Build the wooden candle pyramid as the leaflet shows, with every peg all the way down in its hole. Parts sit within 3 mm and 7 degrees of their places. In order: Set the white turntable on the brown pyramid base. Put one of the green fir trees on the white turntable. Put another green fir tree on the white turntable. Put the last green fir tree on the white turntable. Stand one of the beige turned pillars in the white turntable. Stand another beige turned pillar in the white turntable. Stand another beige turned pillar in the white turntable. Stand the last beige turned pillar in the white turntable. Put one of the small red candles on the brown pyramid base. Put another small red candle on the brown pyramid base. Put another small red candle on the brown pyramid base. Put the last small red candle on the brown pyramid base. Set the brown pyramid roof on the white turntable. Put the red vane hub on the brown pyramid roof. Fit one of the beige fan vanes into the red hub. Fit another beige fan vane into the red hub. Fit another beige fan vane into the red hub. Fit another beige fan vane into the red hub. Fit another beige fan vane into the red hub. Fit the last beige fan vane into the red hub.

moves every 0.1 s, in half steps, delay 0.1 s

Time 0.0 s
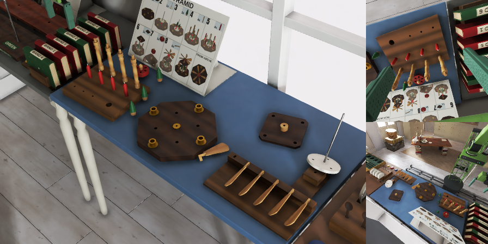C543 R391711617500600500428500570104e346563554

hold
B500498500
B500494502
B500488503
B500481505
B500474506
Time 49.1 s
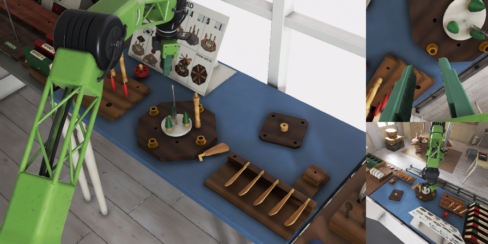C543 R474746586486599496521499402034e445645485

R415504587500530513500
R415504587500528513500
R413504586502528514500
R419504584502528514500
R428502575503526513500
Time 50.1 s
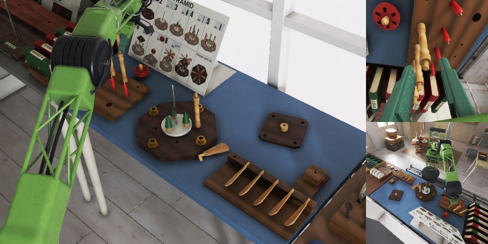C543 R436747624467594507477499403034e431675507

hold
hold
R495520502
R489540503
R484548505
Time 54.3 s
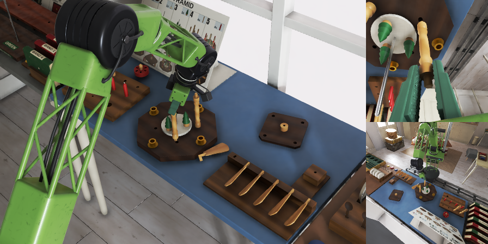C543 R481753541465593509475500403019e457622457

hold
hold
R500506500498500499500
R502510501499500497500
R502514501
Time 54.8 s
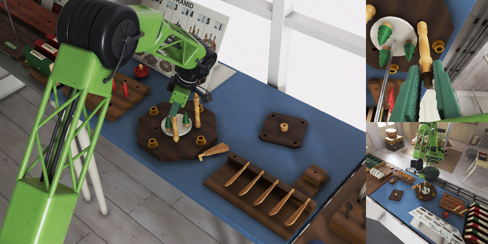C543 R481755541466594508475500403019e457623458

R500514500
R500518500
R500516500
R500508500
hold
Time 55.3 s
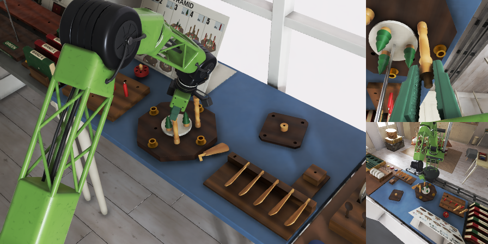C543 R482759541467594509475500403019e458624459

hold
R500504500500500500511
hold
hold
hold
hold
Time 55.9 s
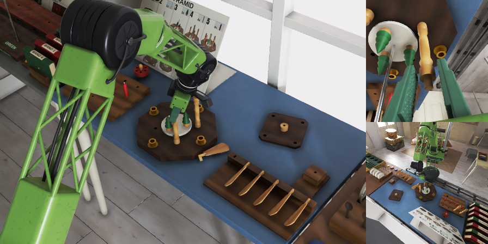C543 R481759541467594509475500403030e458625460

hold
R508476497
R517452498500502500500
R521432499499510497500
R518430505497520496505
R504438518497538492500
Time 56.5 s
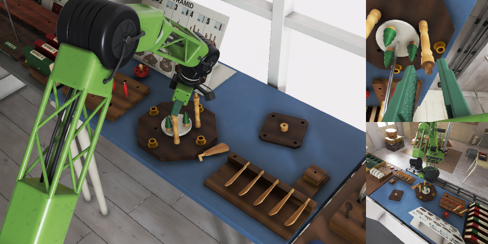C543 R484750540468594509472500404030e457621456

R492456529497556489500
R483468536492564489500
R483470536492562489500
R479476541491560491500
R474480545490558493500
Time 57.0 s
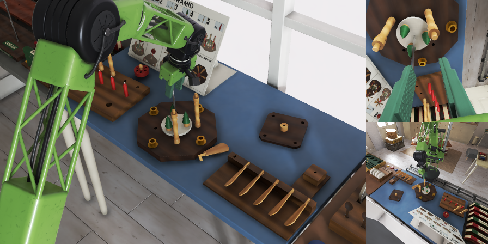C543 R483738548482597517431500428035e448614452

R470484550490556493500
R465488554492554494500
R463490555491554495500
R461494563488556496500
R454494568487558498500
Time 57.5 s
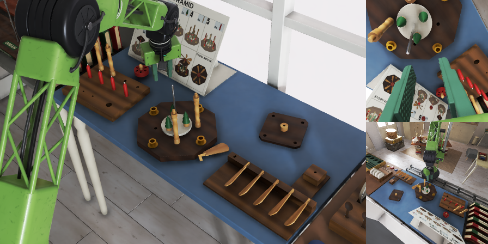C543 R475734561496599513404500472035e439616459

R447496576489560499500
R443500581488562501500
R437500587487564503500
R435502591487564504500
R433502591488566505500
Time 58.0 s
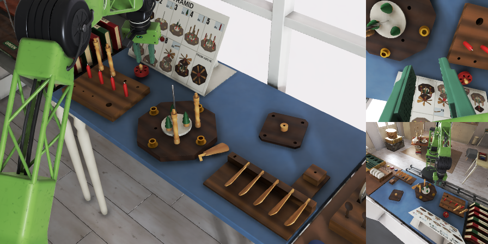C543 R460733582501600502404500528035e430629477

R433506591489568508500
R436508586490568511500
R440512582490566511500
R442514578492566512500
R442518574494568512500
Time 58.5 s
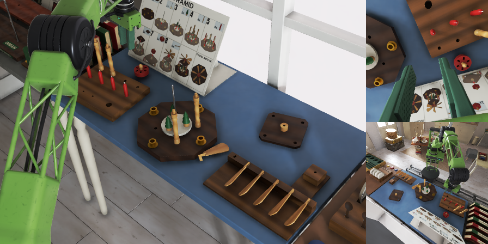C543 R443734606492599493438500579035e425655498

R449520568497568514500
R454524564499566515500
R458526559499566515500
R462530557501568516500
R467532551503566515500
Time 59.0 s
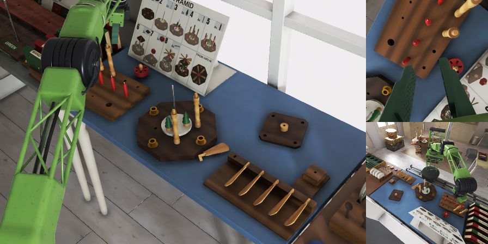C543 R430739624477597499496500600035e424679511

R474530543504562513500
R481528533505550512500
R488520523504536509500
R495510513504522505500
R499506506502510501500
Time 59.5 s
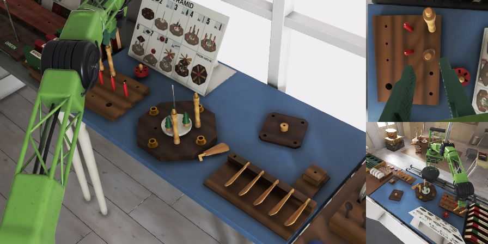C543 R423746634470594514545500589035e423680511

hold
hold
hold
R496518503
R490538506
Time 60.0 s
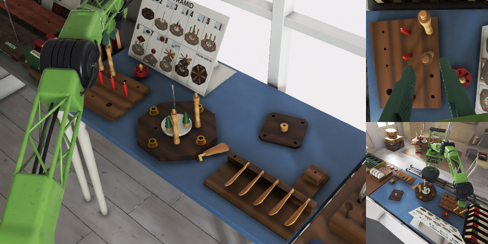C543 R423747635470594516549500587035e422678511

R486546509
R488536505502500501500
R492526503
R495516502
hold
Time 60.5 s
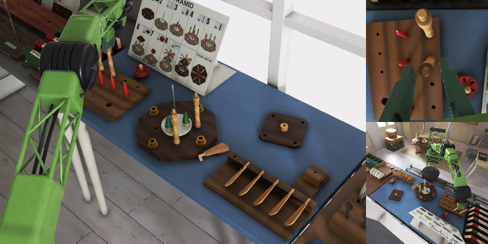C543 R420756636470594517548500587035e421682512

hold
R500498500500500500465
hold
hold
hold
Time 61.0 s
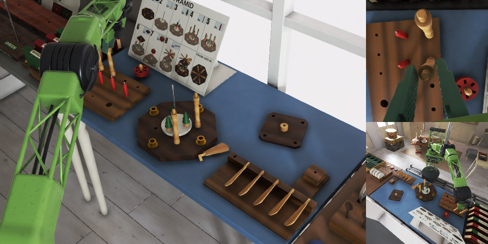C543 R420757636470594517548500587021e421682513

hold
hold
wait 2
R501476498
R505454494500498500500
R531452471500490500500
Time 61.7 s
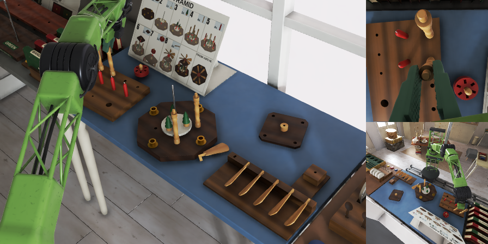C543 R420756636470594517548500587018e421682512

R557472446500480500500
R577482425500472500500
R584492415500468500500
R590500413498468499500
R590500412498468499500
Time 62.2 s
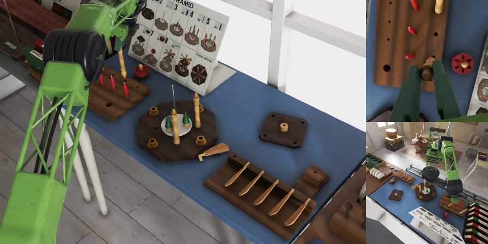C543 R435748621467594512531499595018e430666503

R588498412498466499500
R589498411498466499500
R590500413498468499500
R590500413500468500500
R589500415499468502500
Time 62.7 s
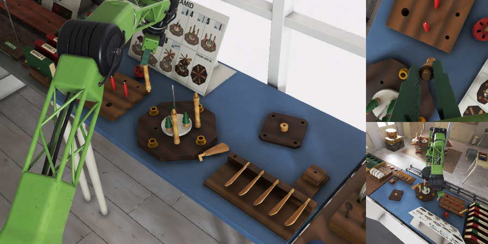C543 R459748598466594502501499600018e444655492

R586500416498468499500
R572508429498472499500
R554514447498480499500
R533524470498488499500
R514528487
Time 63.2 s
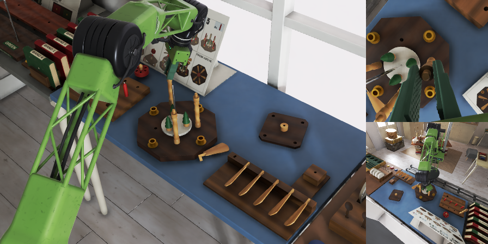C543 R479750578466594493476499597018e455649484

R504522497
hold
hold
hold
R500506500
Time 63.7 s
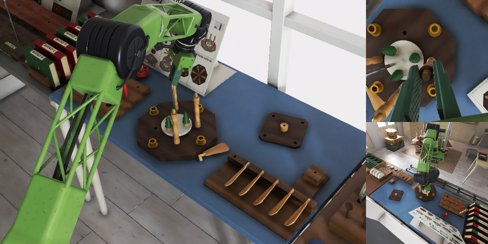C543 R481754576467594492474499596018e457650484

R502510501
R502514501498500499500
R500516500
R500518500
R501516498
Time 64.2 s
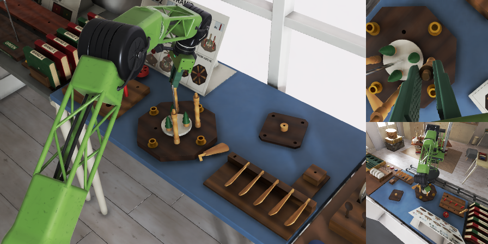C543 R481756576467594491474500596018e457652485

hold
hold
hold
R500506500500500500512
hold
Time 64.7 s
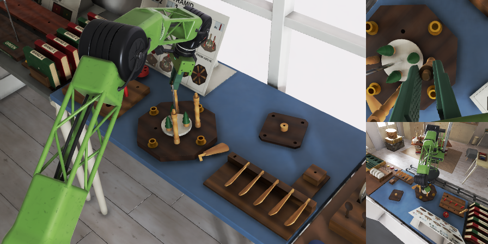C543 R481758576467594491474500596018e457652485

hold
hold
hold
hold
R505482503
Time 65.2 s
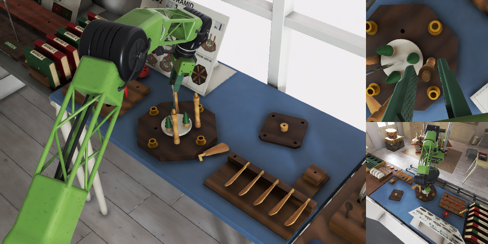C543 R481759576467594491474500596030e457653486

R512464504
R518450505
R520448506
R516456504
R511470501
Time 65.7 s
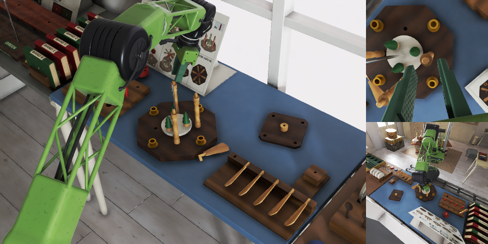C543 R485748577467594491474500596030e458651484

R506486501
R502496501
hold
hold
B501501501
B503509505
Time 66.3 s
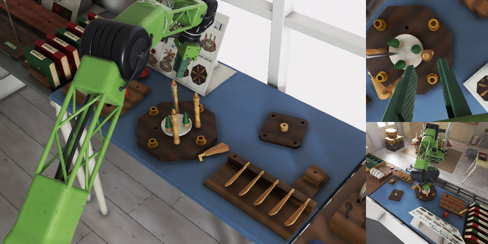C543 R486745577467594491474500596030e459651484

B506524513
B511538522
B515546527
B515547527
B513540523
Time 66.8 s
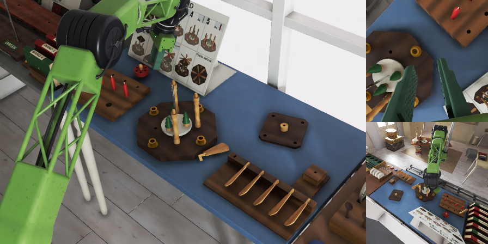C543 R461745593467594489468500595030e440651498

B510526515
hold
hold
hold
hold
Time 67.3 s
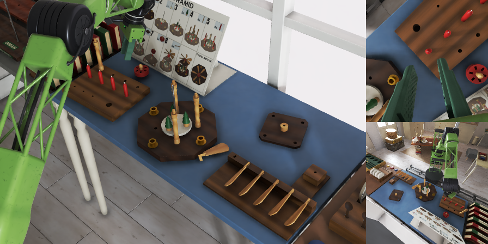C543 R441745605468594488464500593030e424651509

hold
hold
hold
R487496516502502496504
R470492536504502493500
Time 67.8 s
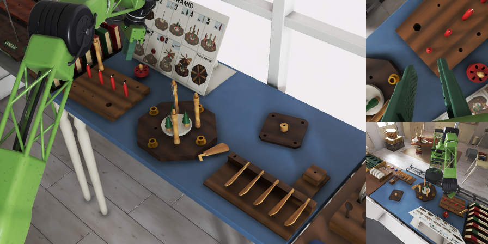C543 R441745605468594488464500593031e424651509

R451490560505502487500
R440492577506504480500
R430496588507506479500
R427498589508506480500
R429508590508506480500
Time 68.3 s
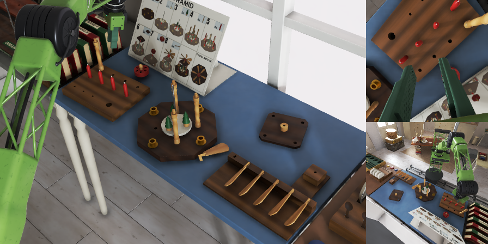C543 R426743624482598493468501595034e412657517

R431514586508506480500
R440520577506504483500
R450520562506504485500
R464516544505504489500
R476510528504502493500
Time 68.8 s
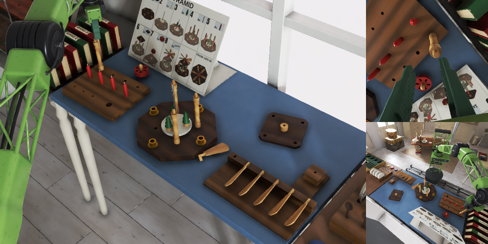C543 R411747644498600499472500596034e397675529

R490506515
hold
hold
hold
hold
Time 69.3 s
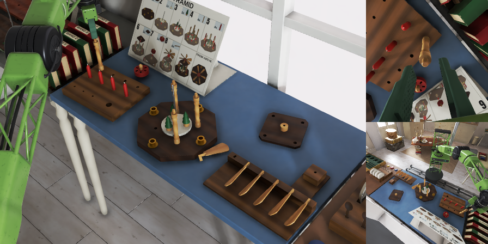C543 R408748646500600500472500596034e394680532

hold
hold
R503500499
hold
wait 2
R499520497
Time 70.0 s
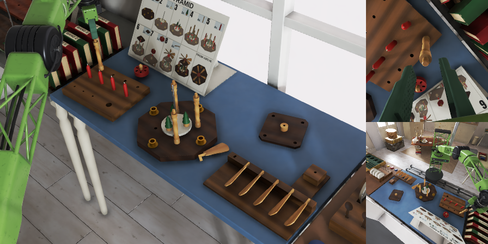C543 R409748646500600500472500596034e395679532

R498540495
R499546497
R500540500
R500530500
R500518500
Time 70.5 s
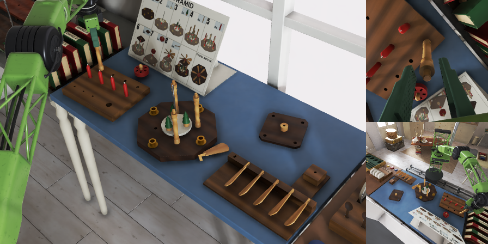C543 R409757646500600500472500596034e395680532

R500508500
R500504500
hold
R500498500500500500466
R500500500
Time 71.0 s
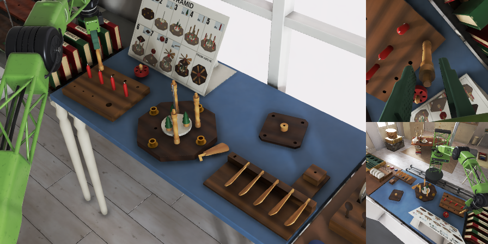C543 R409759646500600500472500596034e395680532

hold
hold
hold
hold
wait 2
R500476500
